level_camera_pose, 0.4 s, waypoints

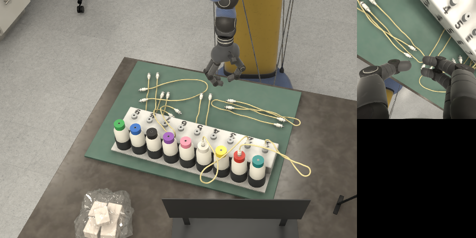R 66 1404 1350, -3 98 -18, -95 -8 -29, 22, tips 0 -23 158, 15 22 160, -15 21 160. Base. Camera 1548, -6 77 64, 100 8 0
R517851587497598482405492471022t500500500i500500500m500500500 B500500500

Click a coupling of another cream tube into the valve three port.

R518859590497599483442485420022t500501500
